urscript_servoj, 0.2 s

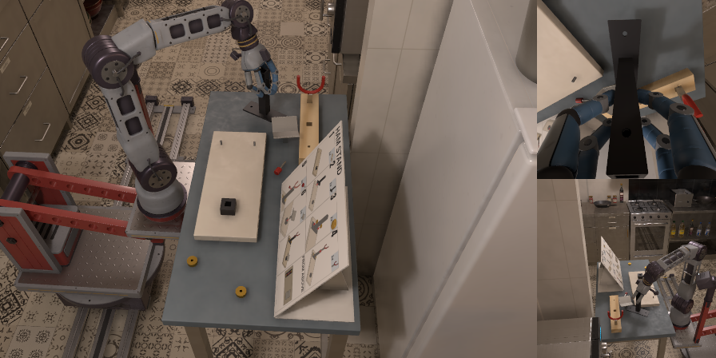R joints -35 -10 104 -22 77 -23, 676 150 148, 35 -19 -92, 48 88 0, 19, tips 19 -18 146, 18 18 146, -18 5 145, -18 -5 145. Torso joints 108. Base. Camera 784 -1029 1121, -6 64 -76, 100 7 -2
servoj([-0.6157, -0.1735, 1.8079, -0.3794, 1.3373, -0.3944])
rq_move(216)
set_thumb([0.019, -0.018, 0.146])
set_index([0.018, 0.018, 0.146])
set_middle([-0.018, 0.005, 0.145])
set_ring([-0.018, -0.005, 0.145])
set_torso([0.108])
set_base([0.000, 0.000, 0.0000])

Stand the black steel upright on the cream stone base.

servoj([-0.5817, -0.2239, 1.8466, -0.3228, 1.3140, -0.5030])
rq_move(246)
set_thumb([0.018, 0.009, 0.132])
set_index([0.018, -0.022, 0.123])
set_middle([-0.018, -0.029, 0.120])
set_ring([-0.018, 0.029, 0.120])
